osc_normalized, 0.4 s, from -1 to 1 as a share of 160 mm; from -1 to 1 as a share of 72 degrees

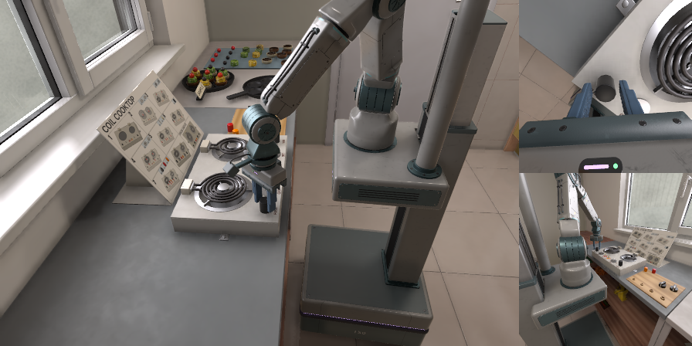R 342 354 84, 0 0 -100, 78 -62 0, 39. Base. Camera 214 989 668, 17 -78 -60, -98 -18 -4

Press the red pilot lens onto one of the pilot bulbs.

[0.016, -0.039, 0.130, 0.000, 0.000, 0.028, 0.34, 0.000, 0.000, 0.000]
